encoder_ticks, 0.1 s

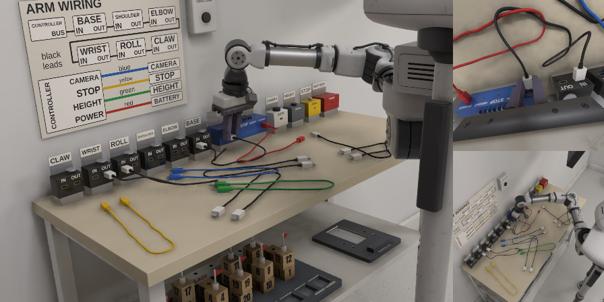R joints 52 100 -82 100 93 -89 49, 785 -7 52, 19 1 -98, 0 100 1, 17. Torso joints 437. Base. Camera -255 920 460, 72 -63 -31, -67 -74 -6
2640,3185,1118,3189,3109,1038,2608,17,437,0,0,2048

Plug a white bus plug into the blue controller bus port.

2628,3183,1115,3166,3102,1041,2598,0,437,0,0,2048
